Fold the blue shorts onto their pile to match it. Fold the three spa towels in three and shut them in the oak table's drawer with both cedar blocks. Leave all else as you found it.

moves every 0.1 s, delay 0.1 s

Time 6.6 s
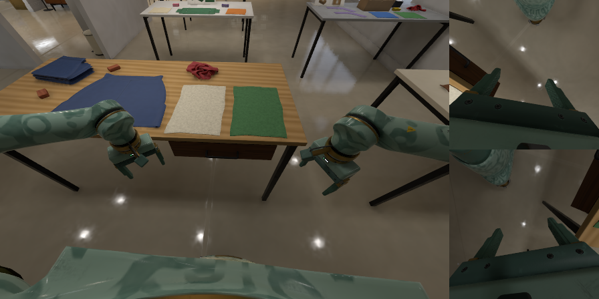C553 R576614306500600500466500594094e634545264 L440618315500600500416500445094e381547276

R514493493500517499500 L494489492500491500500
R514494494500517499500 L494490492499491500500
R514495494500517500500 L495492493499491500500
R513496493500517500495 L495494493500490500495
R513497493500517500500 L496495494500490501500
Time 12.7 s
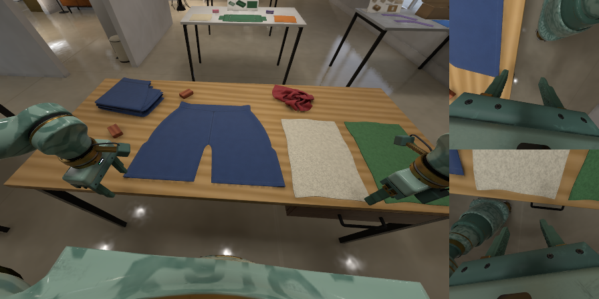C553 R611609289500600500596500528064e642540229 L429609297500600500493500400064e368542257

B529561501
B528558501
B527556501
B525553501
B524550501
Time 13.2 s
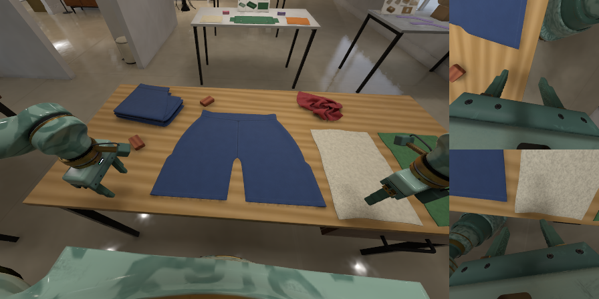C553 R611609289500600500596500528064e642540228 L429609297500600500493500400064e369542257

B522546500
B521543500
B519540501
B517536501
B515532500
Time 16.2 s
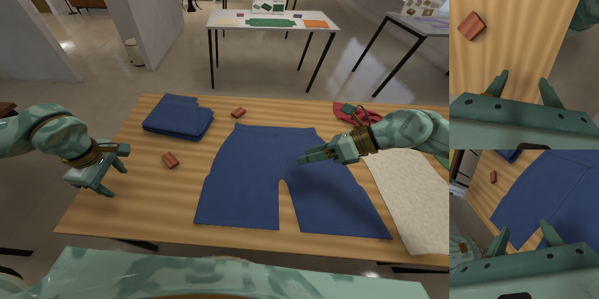C553 R557597322428565524559540570064e639548254 L429609297500600500493500400064e371543255

R455461557519510526500e483512532
R464463560518516523500e481513531
R474469561515521519500e479512531
R482477561511524515500
R491489560507527510500e474513529
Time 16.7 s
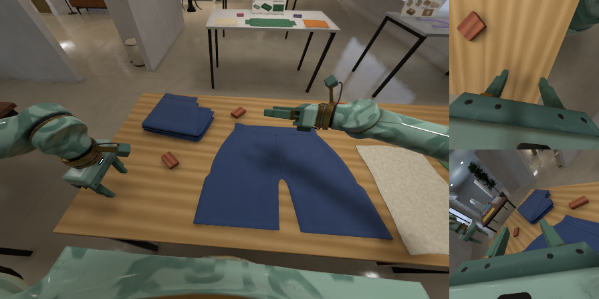C553 R537579353420522556560543568064e628554272 L429609297500600500493500400064e371542255

R497500554503528505500e473513527
R502513547499528500500e472512525
R503522539495527496500e470511524
R504529529491525492500e470509522
R503536518488522488500e470509520
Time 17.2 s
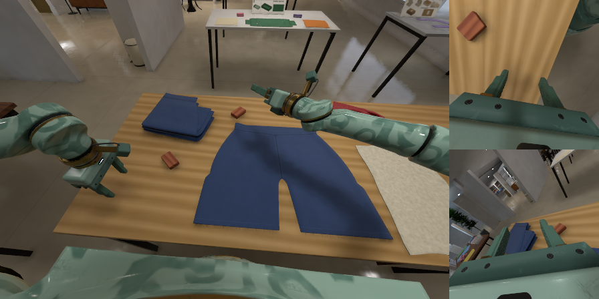C553 R536584379455520587583544533064e612560285 L429609297500600500493500400064e371543255

R502539508486519486500e471508518
R500539500484515485500e472506516
R498537494483512484500e473505513
R497533489483508484500e475504511
R497528486484506486500e478504509
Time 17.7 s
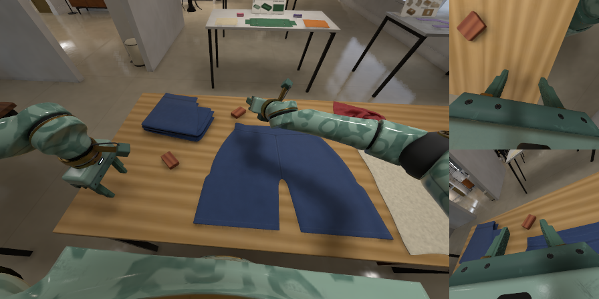C553 R536604381489551585597524498064e598563292 L429609297500600500493500400064e371542255

R496523485486504487500e481503507
R496518486488502489500e484502506
R497514488490501492500
R498510490493500494500
R498505494496500496500
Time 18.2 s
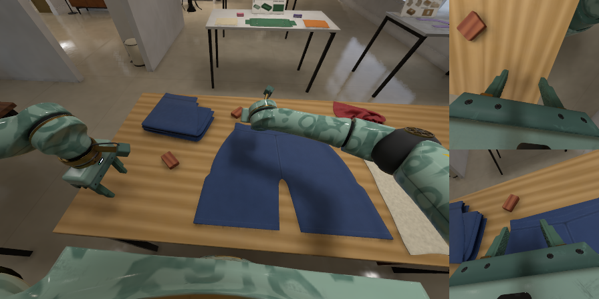C553 R534614374505569572600503491064e591564295 L429608297500600500493500400064e371542255

hold
R500500499
hold
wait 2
L501500499
L504500498499500498500
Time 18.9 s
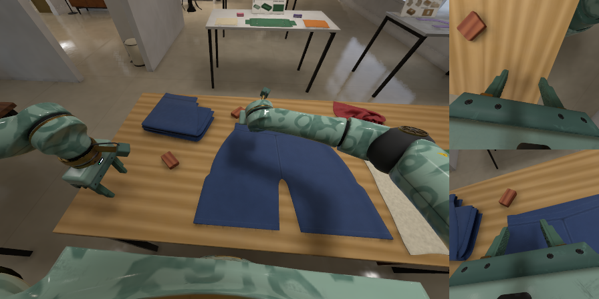C553 R534615373507571571600500491064e590564295 L429608297500600500493500400064e371542255

L508500497498500496500
L512500495498500494500
L517499493497500492500
L522499490495500490500
L526498489494499487500
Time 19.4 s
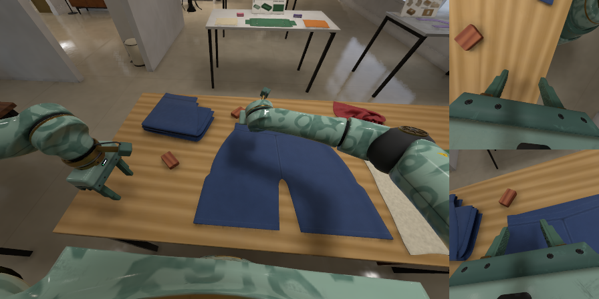C553 R534615373507571571600500491064e590564295 L437608294512599494493495400064e372543256

L531495488493498485500
L535492487492497483500
L539489486491496481500
L541484486490494479500e501499503
L543479487488492477500e501498503
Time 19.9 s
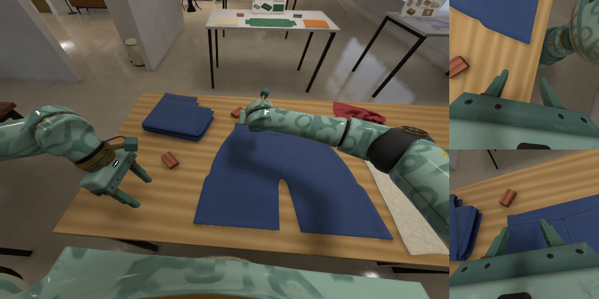C553 R534615373507571571600500491064e590564295 L453605288540590484495484401064e372544258

L544474489487490476500
L544470493485488476500
L543465497483485475500
L540462503482482476500
L537460509480480476500e502502504
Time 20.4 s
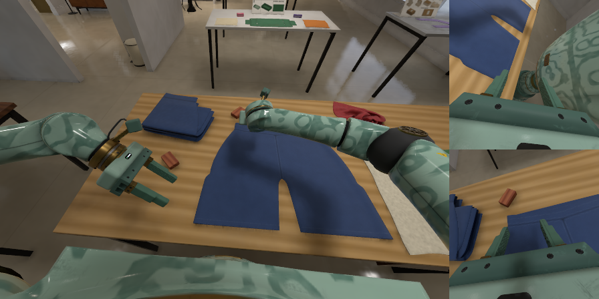C553 R534615373507571571600500491064e590564295 L478588286580555478506456410064e373546260

L533459516478478477500e502501505
L527462524476476479500e503504505
L521466531474475481500e501504504
L514473536473474484500e502504504
L509482540471473486500e502506504
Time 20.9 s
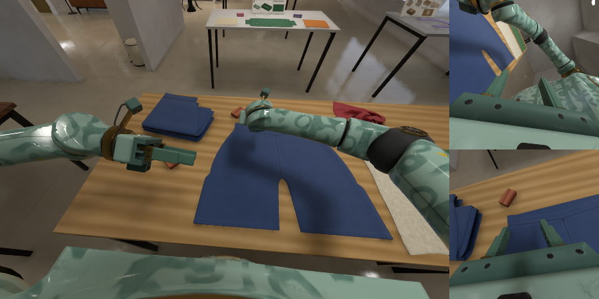C553 R534615373507571571600500490064e590564295 L491569299598517502516419444064e375548264

L503492541469472489500e503506504
L498502540467472492500
L495513536467474495500
L492522531466476498500
L489530524466477501500e504504505
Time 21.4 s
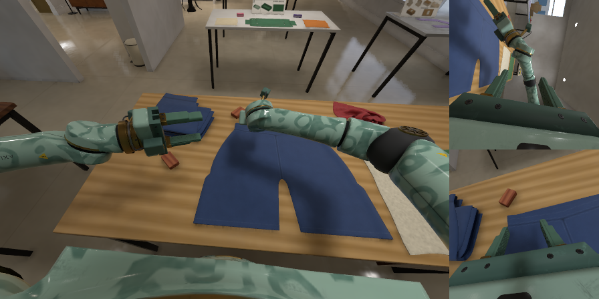C553 R534615373507571571600500491064e590564295 L490573319590518540515402509064e377550267

L488536516466479503500e503508503
L487542506466482505500e503507503
L487542497467484507500e503504504
L488541489468487508500e503505504
L489539482470489508500e503505504
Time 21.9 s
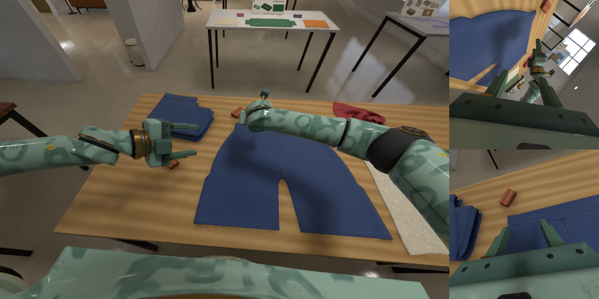C553 R534616373507571571600500491064e590564295 L484592322574549546511423563064e378553268

L489536477471491509500e502504504
L490531473473494509500e503503504
L491526471475496508500e503503504
L492521470478497508500e503503504
L492517471480498508500e502503503
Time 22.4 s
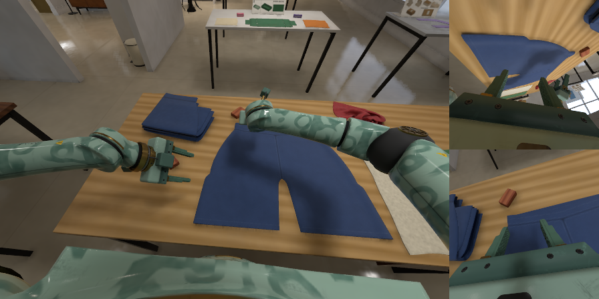C553 R534615373507571571600500491064e590564295 L478609309560577523508465593064e379555270

L493512473482500507500e502502503
L494509476485500505500e502502502
L496507479487500504500e502502502
L497504483490501504500e501502502
L497502488493501503500
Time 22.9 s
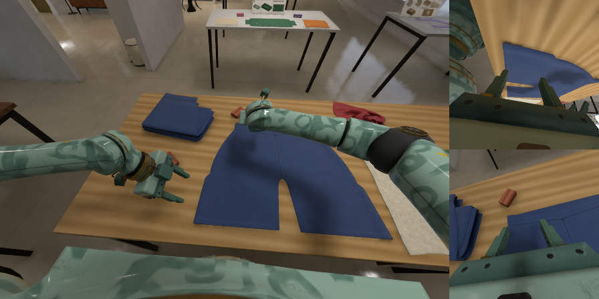C553 R534615373507571571600500491064e590564295 L475615295552586500509494599064e380556270

L498501492496500502500
L499501496498500501500
hold
hold
R500501501500500500496 L502501500500500500496
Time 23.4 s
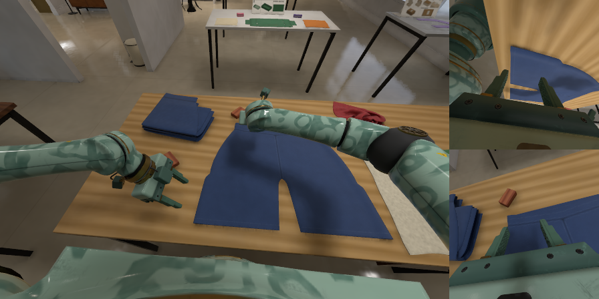C553 R534615373507571571600500491064e590564295 L475615293550587495509500600064e380557271

R496510509 L508510498
R492519517500500500495 L513520496500500500491
R490523521 L516524496
R490524521500500500495 L517524495500500500495
R491522519 L516523495
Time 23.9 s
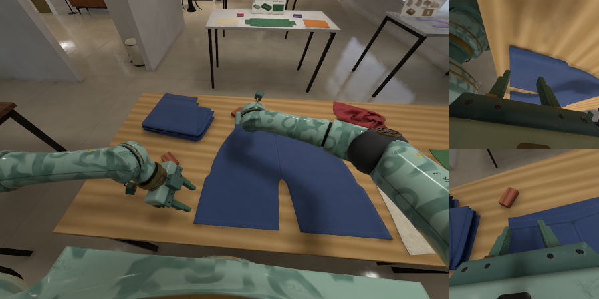C553 R530625381507571570600500490050e579567296 L482625291550587495510500600050e386564275

R492521516 L514521496
R494518512 L510518497
R497515509 L508516497
R499512506 L506513498
R500512504 L505511499
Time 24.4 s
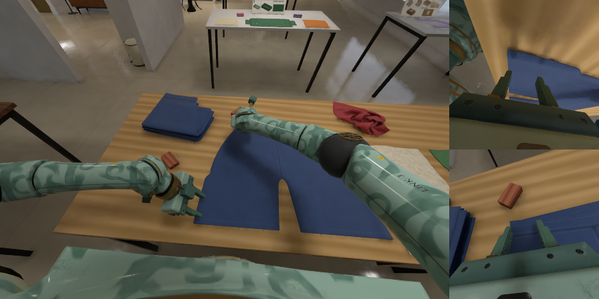C553 R528634388507571570600500490050e566571296 L487635290550587495510500600050e391572277

R500512503 L503511499
R500510503 L503510499
R500505502 L502506500
hold
hold
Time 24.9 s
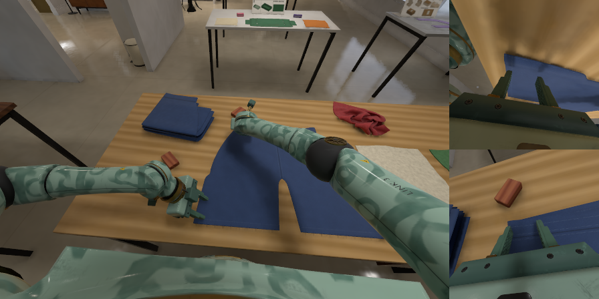C553 R527639389507571570600500490050e561572295 L488639290550587495510500600050e393574277

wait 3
R501501500
hold
R500501499
hold
R500501500
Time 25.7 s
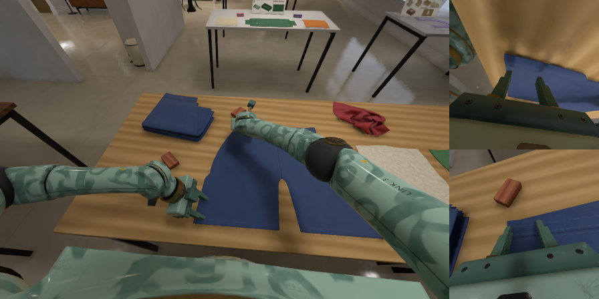C553 R528639389507571570600500490050e561572295 L488639290550587495509500600050e393574277

R500501500
hold
R500501499
R500501499
hold
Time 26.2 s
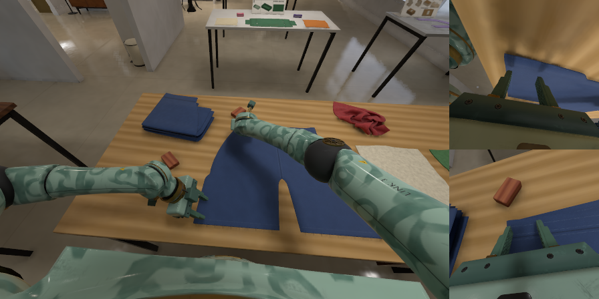C553 R528640389507571570600500490050e560573295 L488639290550587495509500600050e393574277

R499501500
hold
hold
R501500500
hold
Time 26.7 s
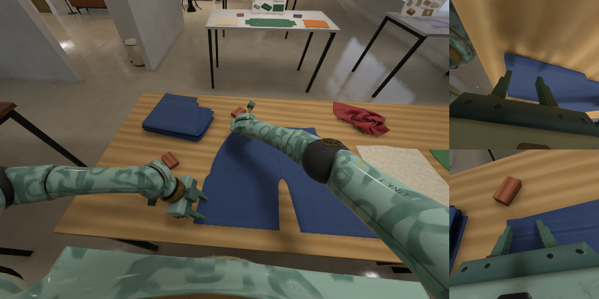C553 R527641389507571570600500490050e559573294 L488639290550587495509500600050e393574277

hold
hold
R500500499
R500501499
R500502499
R500502500
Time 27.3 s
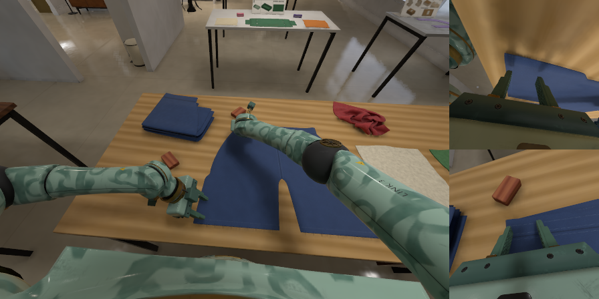C553 R528641389507571570600500490050e559573294 L488639290550587495509500600050e393574277

R500501500
R500501500
hold
R500501499
hold
